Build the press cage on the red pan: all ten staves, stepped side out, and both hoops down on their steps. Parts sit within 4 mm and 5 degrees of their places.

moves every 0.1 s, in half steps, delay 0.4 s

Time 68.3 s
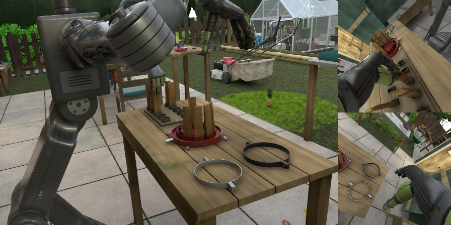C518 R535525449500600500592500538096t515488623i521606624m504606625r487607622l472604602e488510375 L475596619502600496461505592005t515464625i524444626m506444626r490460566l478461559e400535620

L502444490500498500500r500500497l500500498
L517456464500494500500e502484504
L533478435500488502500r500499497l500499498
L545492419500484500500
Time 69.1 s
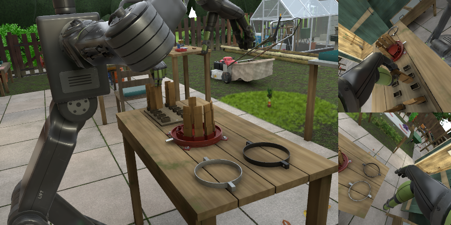C518 R535525449500600500592500538096t515488623i521606624m504606625r487607622l472604602e487510375 L480585609502600496455504589003t515462624i524444625m506444625r490459558l479460553e400532621

L549498409500484500500e548514493
L547500413500484500500
L545502419500486498500
L535506433500490498500
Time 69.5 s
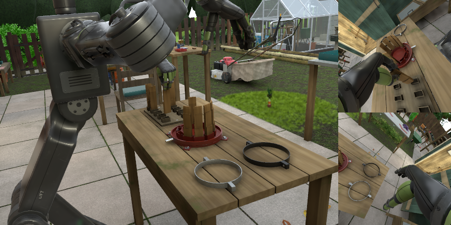C518 R535525449500600500592500538096t515488623i521606624m504606625r487607622l472604602e488510375 L491586592502600496445504584003t515462624i524444625m506444625r490458556l478459551e405535620

L527508448
L521508462500498500500
L516508470
L510506478
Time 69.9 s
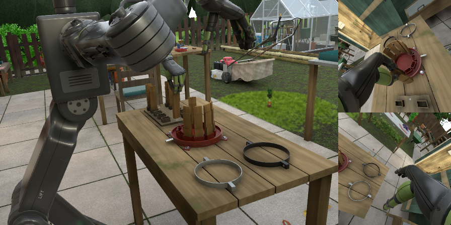C518 R535525449500600500592500538096t515488623i521606624m504606625r487607622l472604602e487510375 L503586570503600496435505576003t515462624i524444625m506444625r490458556l478459551e419540617

L506502488
L500500496
hold
hold
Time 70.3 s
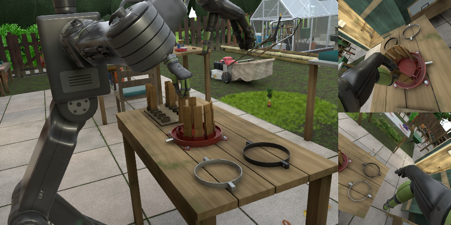C518 R535525449500600500592500538096t515488623i521606624m504606625r487607622l472604602e487510375 L508589562503600497434504575003t515462624i524444625m506444625r490458556l478459551e425543615

hold
L498498500
hold
L498496500
L498494500
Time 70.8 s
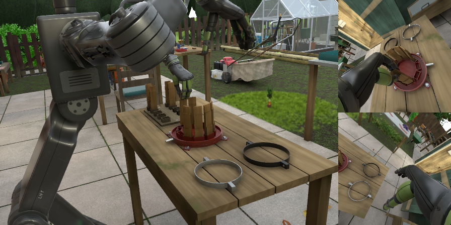C518 R535525449500600500592500538096t515488623i521606624m504606625r487607622l472604602e487510375 L508589561503600496434504575003t515462624i524444625m506444625r490458556l478459551e425543615

L496494502498502498500
L496496506496504498500
L496502506
L496506502
L496510498
L498510500
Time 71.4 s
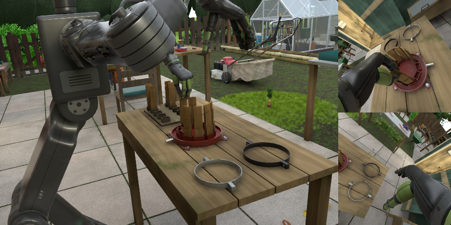C518 R535525449500600500592500538096t515488623i521606624m504606625r487607622l472604602e487510375 L508588561503600495435506576003t515462624i524444625m506444625r490458556l478459551e425543615

L498510500
L498510500
L498508500
L498508500
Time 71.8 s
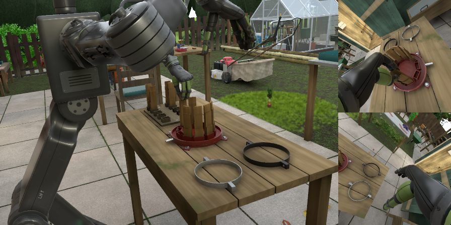C518 R535525449500600500592500538096t515488623i521606624m504606625r487607622l472604602e487510375 L508591562503600495436506576003t515462624i524444625m506444625r490458556l478459551e424544615

L498508500
L498510500
L498510500
L498508500
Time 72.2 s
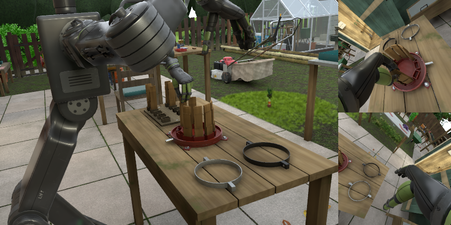C518 R535525449500600500592500538096t515488623i521606624m504606625r487607622l472604602e487510375 L508593561503600495436506576003t515462624i524444625m506444625r490458556l478459551e424545614

L498508500
hold
hold
hold
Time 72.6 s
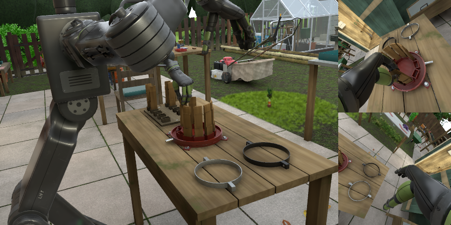C518 R535525449500600500592500538096t515488623i521606624m504606625r487607622l472604602e487510375 L508596562503600495435506576003t515462624i524444625m506444625r490458556l478459551e424546614

Lt501494498i499503499m500503499
Lt500499500i500501500m500501500
Lt500502500i500498500m500498500
Lt500504500i500496500m500496500
Lt500506500i500493500m500494500r500501502l500501501
Li500495500m500495500r500501506l501503503
Lt500502500r500501505l501502505
hold
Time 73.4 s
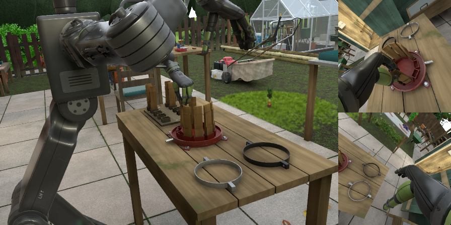C518 R535525449500600500592500538096t515488623i521606624m504606625r487607622l472604602e487510375 L508596561503600495436506576007t515464625i524443626m506442625r490458556l478459551e424547614

L496492500r500500502l500500502
L496476502r500500502l500500502e500486506
L496454504r500500502e502476510
L494432506500502500500r500500502l501500502
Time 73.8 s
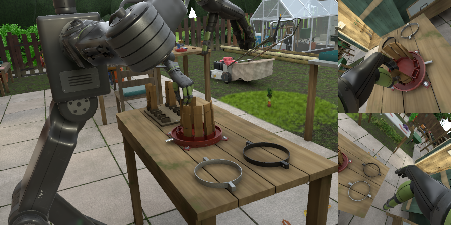C518 R535525449500600500592500538096t515488623i521606624m504606625r487607622l472604602e487510375 L508596561503600495436506576017t515469625i524437626m506437625r490459561l479461555e424547614

L484432524500504500500r500500502
L469450555500508500500r500500502l500500502
L455474581500510500500
L449490593500510500500
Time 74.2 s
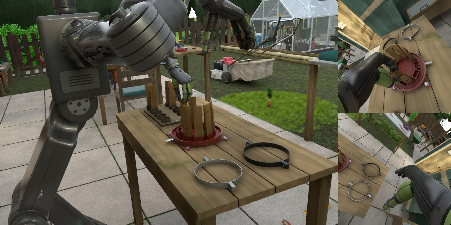C518 R535526449500600500592500538096t515488623i521606624m504606625r487607622l472604602e487510375 L508590562503600495436506576017t515469624i524437626m506437625r490459563l478461557e424542616

L448498595500512500500
L447500593500512500500
L449500593500512500500
L449498593500512502500
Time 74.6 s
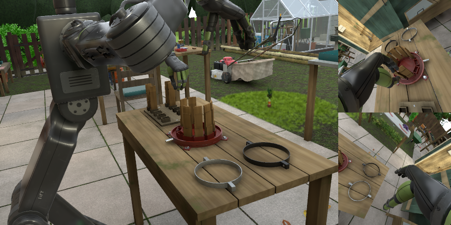C518 R535525449500600500592500538096t515488623i521606624m504606625r487607622l472604602e487510375 L500580575504600495440506580017t515469624i524437626m506437625r490459566l478461559e413537619

L450498595500512502500e470478504
L448500595502512500500
L448498595502512500500
L449500593502512500500
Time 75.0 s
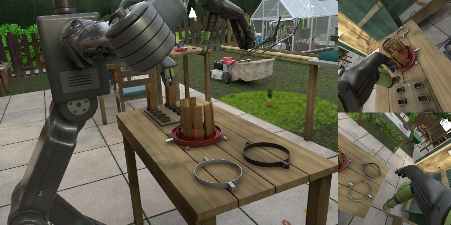C518 R535525449500600500592500538096t515488623i521606624m504606625r487607622l472604602e487510375 L490581594504600495447506584017t515469624i524437626m506437625r490459566l478461559e405534621

L453508587502512500500
L459524577500510500500
L471544552500506502500
L488558520
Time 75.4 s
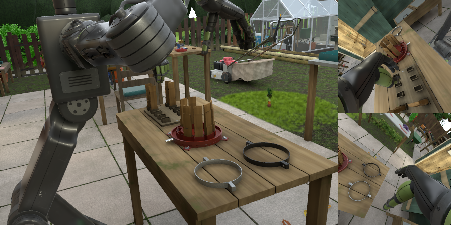C518 R535525449500600500592500538096t515488623i521606624m504606625r487607622l472604602e488510375 L479581615503600495455506589017t515469624i524437626m506437625r490459566l478461559e399530621

L498556502502502500500
L500540498
L500524496
hold
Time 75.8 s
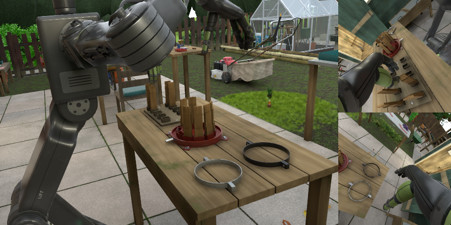C518 R535525449500600500592500538096t515488623i521606624m504606625r487607622l472604602e488510375 L470588632502600495461506592017t515469624i524437626m506437625r490459566l478461559e400533621

hold
L498496500
hold
L498496498
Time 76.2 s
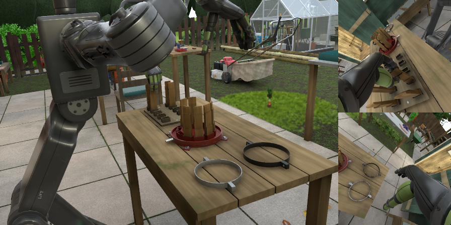C518 R535525449500600500592500538096t515488623i521606624m504606625r487607622l472604602e488510375 L470596632502600495462505592017t515469624i524437626m506437625r490459566l478461559e401536620

L498494496502498502500
L498494496t500495500i500505500m500505500
hold
Lt500495500i500506500m500505500
Lt500495500i500506500m500506500
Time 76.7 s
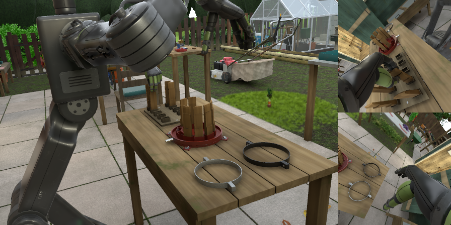C518 R535525449500600500592500538096t515488623i521606624m504606625r487607622l472604602e488510375 L470596632502600495462505592017t515469624i524437626m506437625r490459566l478461559e401535620

Lt500495500i500506500m500505500
Lt500498499i500502499m500501499
L498498498t501493497i499503498m500502498r500500499l501500499
Lt502487495i498505497m499504497r500500497l501499497
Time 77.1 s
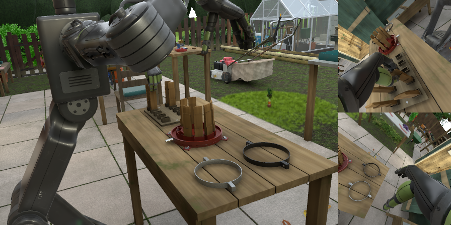C518 R535525449500600500592500538096t515488623i521606624m504606625r487607622l472604602e488510375 L470596632501600496461504592008t515464625i524442626m506442626r490459566l478461559e401535620

Lt502486495i498506498m499506497
Lr500500497l501500497
L498490498r500500497l501500498
L498476500l500500498
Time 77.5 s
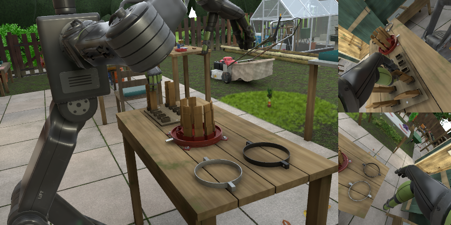C518 R535525449500600500592500538096t515488623i521606624m504606625r487607622l472604602e488510375 L470596631501600496461504592005t515464625i524444626m507443626r490459566l478461559e401535620

L498460498i499507497r500500497l500500498
L498446496500498500500e490476504
L504448478500492500500t501488496r500499497l500499498
L515468446500482500500
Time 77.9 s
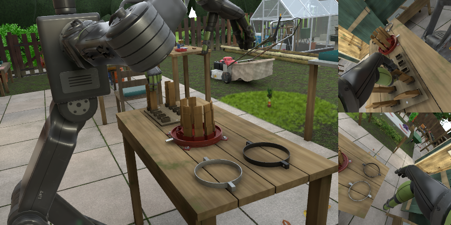C518 R535525449500600500592500538096t515488623i521606624m504606625r487607622l472604602e488510375 L470595631501600496461504592004t515462624i523444626m506444625r490459561l479461555e400534621

L521486420500472500500
L524494406500466500500r500499498l500499499
L526498400500464500500
L526502400500464500500
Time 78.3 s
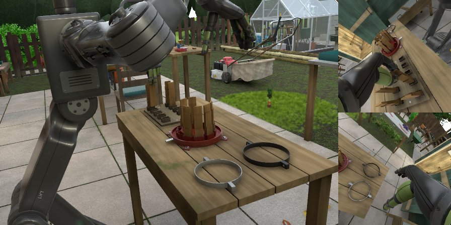C518 R535525449500600500592500538096t515488623i521606624m504606625r487607622l472604602e487510375 L471585628502600496457504590003t515462624i524445625m506444625r490459558l479460553e396530621

L528502398500464498500
L528502400500464498500
L526500400500464500500
L526498402500464500500
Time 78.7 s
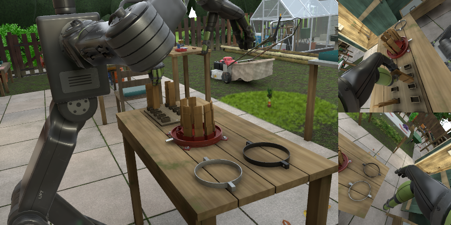C518 R535525449500600500592500538096t515488623i521606624m504606625r487607622l472604602e487510375 L476584610502600497438503578003t514462624i524445625m506444625r490458556l478459552e390527621

L528498402500464498500e542524501
L528500400500464498500
L528500404500464498500
L531500410500466498500
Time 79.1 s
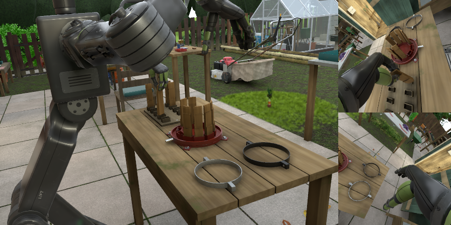C518 R535525449500600500592500538096t515488623i521606624m504606625r487607622l472604602e488510375 L484585586503600499418503557003t514462624i524445625m506444625r490458556l478459551e393530621

L535500425500472498500
L539504449500482500500
L540508471500492500500
L536508483
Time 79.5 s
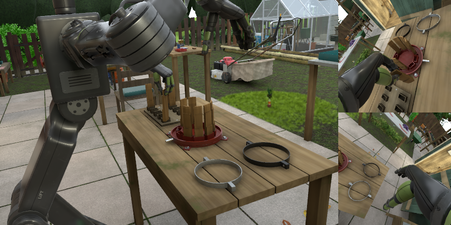C518 R535525449500600500592500538096t515488623i521606624m504606625r487607622l472604602e488510375 L490585563504600499406504534003t514462624i524445625m506444625r490458556l478459551e408541619

L526506492
L516504496
L508500498
hold
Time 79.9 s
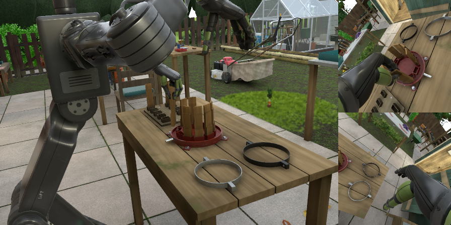C518 R535526449500600500592500538096t515488623i521606624m504606625r487607622l472604602e488510375 L499587553504600499403504523003t514462624i524445625m506444625r490458556l478459551e422548614

hold
hold
hold
hold
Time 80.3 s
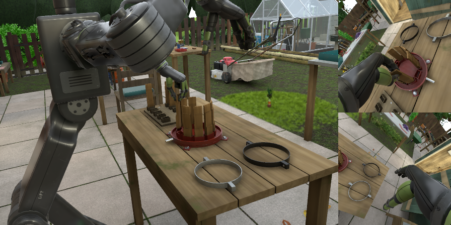C518 R535525449500600500592500538096t515488623i521606624m504606625r487607622l472604602e487510375 L503588552504600499403504523003t514462624i524445625m506444625r490458556l478459551e424549612

L496500502
hold
hold
hold
L498498500500498498500
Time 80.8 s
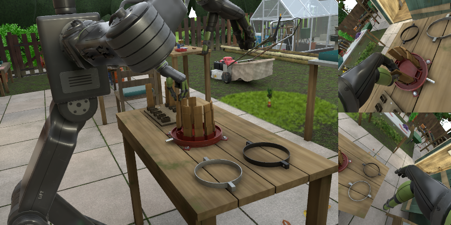C518 R535525449500600500592500538096t515488623i521606624m504606625r487607622l472604602e487510375 L503588552504600499403504523003t514462624i524445625m506444625r490458556l478459551e424549613

L496498500500494496500
L496502500500492498500
L496506500
L498510500
L498510500
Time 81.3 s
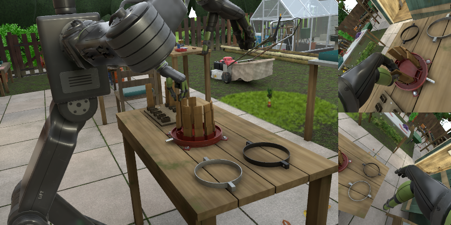C518 R535525449500600500592500538096t515488623i521606624m504606625r487607622l472604602e487510375 L503588552505600499403505522003t514462624i524445625m506444625r490458556l478459551e423550612

L498510500
L498508500
L498508500
L498510500
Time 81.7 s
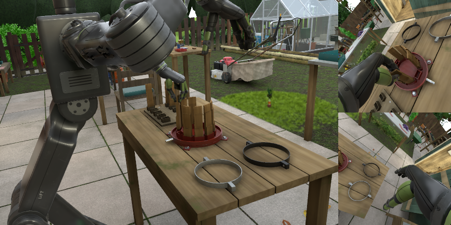C518 R535525449500600500592500538096t515488623i521606624m504606625r487607622l472604602e487510375 L503590552505600500402505519003t514462624i524445625m506444625r490458556l478459551e423551612

L498510502
L498508502
L496508502
L496510500
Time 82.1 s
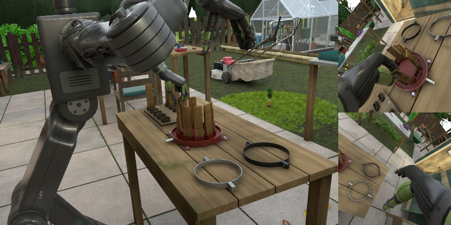C518 R535525449500600500592500538096t515488623i521606624m504606625r487607622l472604602e487510375 L503592552505600500402505519003t514462624i524445625m506444625r490458556l478459551e423552611

L498510500
L498506500
L498502500
hold
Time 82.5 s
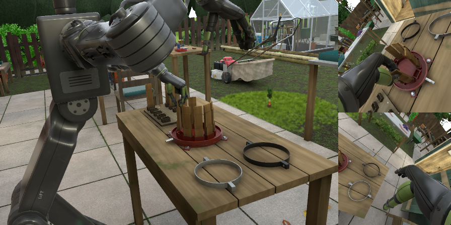C518 R535525449500600500592500538096t515488623i521606624m504606625r487607622l472604602e487510375 L502595552505600500402505519003t514462624i524445625m506444625r490458556l478459551e422553611

hold
Lt501494498i499503499m500503499
Lt501500500i500500501m500501500
Lt500502500i500498500m500498500
Lt500504500i500496500m500496500
Lt500505500i500494499m500494500r500501502l500500502
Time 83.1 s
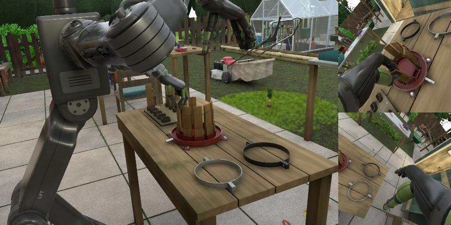C518 R535525449500600500592500538096t515488623i521606624m504606625r487607622l472604602e488510375 L503596552505600500402505519004t514463624i524445625m506444625r490458556l478459551e422554611

Lr500503503l500501504
Li500497500m500498500r500501506l500501503
Lr500500504l501502503
L498490502r500500503l501501503
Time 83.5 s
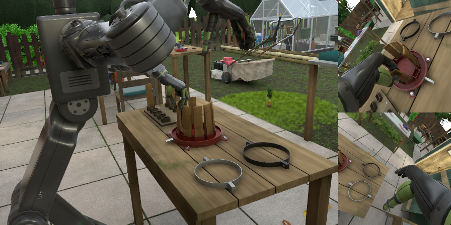C518 R535526449500600500592500538096t515488623i521606624m504606625r487607622l472604602e488510375 L502596552505600500402505519010t514466624i524441625m506440625r490458556l478459551e422554611

L498476502r500500502l501501503
L496456502r500500502
L494434506500502500500r500500502l500500502e508466516
L486432526500508500500r500500502
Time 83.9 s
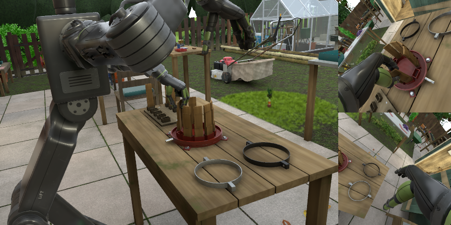C518 R535525449500600500592500538096t515488623i521606624m504606625r487607622l472604602e488510375 L502596552505600500402505519017t514469624i524437625m506437625r490460562l479461556e422554611

L475452558500518500500r500500502
L463476583498526500500
L458490597498528500500
L456498599498530502500
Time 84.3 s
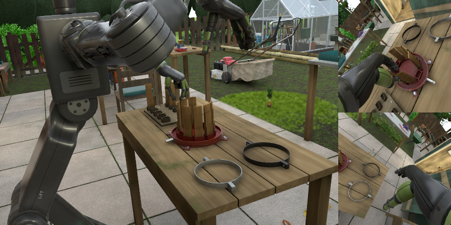C518 R535525449500600500592500538096t515488623i521606624m504606625r487607622l472604602e487510375 L502584554505600500403505522017t515469624i524437625m506437625r490460565l479461559e422547614

L458500599498530502500
L460500597500530500500
L460500597500530500500
L460498595500532500500
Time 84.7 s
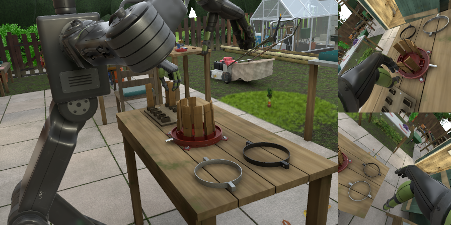C518 R535525449500600500592500538096t515488623i521606624m504606625r487607622l472604602e487510375 L493581574505600498409505541017t515469624i524437625m506437625r490460566l479461559e402534621

L460498595498532500500
L460498595498532500500
L458498597500530500500
L460498597502530500500
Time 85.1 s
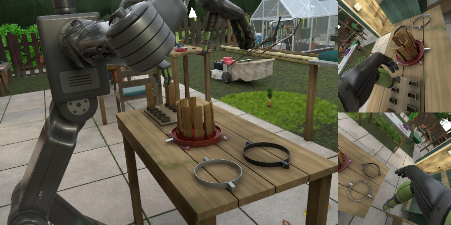C518 R535525449500600500592500538096t515488623i521606624m504606625r487607622l472604602e488510375 L485581594504600497418505558017t515469624i524437625m506437625r490460566l479461559e392528621

L460500597502532500500
L460498597502530500500
L462498599502530500500e544510503
L463508591502528500500
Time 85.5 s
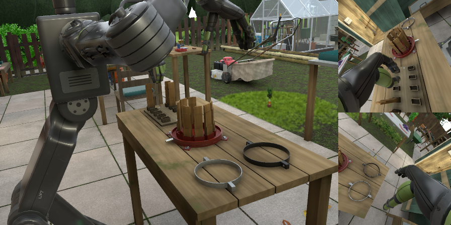C518 R535525449500600500592500538096t515488623i521606624m504606625r487607622l472604602e488510375 L476581616504600496433506574017t515469624i524437625m506437625r490460566l479461559e389526621

L469526575502524502500
L479544550502518502500
L490558520
L498554502
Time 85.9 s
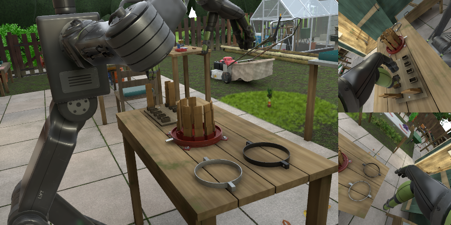C518 R535525449500600500592500538096t515488623i521606624m504606625r487607622l472604602e488510375 L466582640504600495454506589017t515469624i524437625m506437625r490460566l479461559e398530621

L500542498
L500524498
L500508498
hold
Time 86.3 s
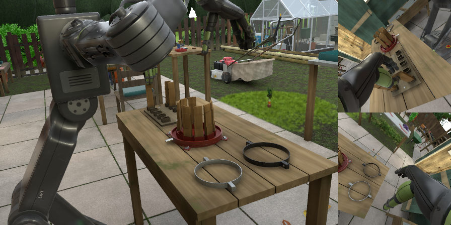C518 R535525449500600500592500538096t515488623i521606624m504606625r487607622l472604602e487510375 L463593646502600495461506592017t515469624i524437625m506437625r490460566l479461559e406535621

hold
hold
hold
L500498496
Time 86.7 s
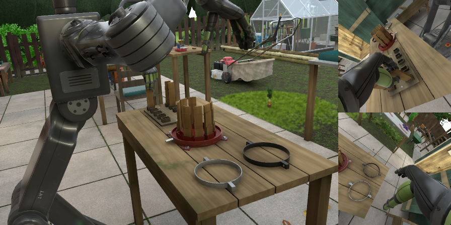C518 R535525449500600500592500538096t515488623i521606624m504606625r487607622l472604602e487510375 L464597646502600496461505592017t515469624i524437625m506437625r490460566l479461559e407536620

L500496496
hold
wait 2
L498498498
Lt500495500i500505500m500505500
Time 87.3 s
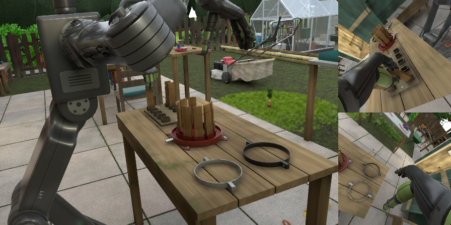C518 R535525449500600500592500538096t515488623i521606624m504606625r487607622l472604602e487510375 L464596646502600496461505592017t515469624i524437625m506437625r490460566l479461559e407536620

hold
L498498498t500495500i500505500m500505500
Lt500495500i500505500m500505500
Lt500496500i500505500m500505500
L498498498t500499500i500503500m500501500
Lt501494498i499502499m500502498r500500499
Lt502489496i499504498m500504497r500500497l500499498
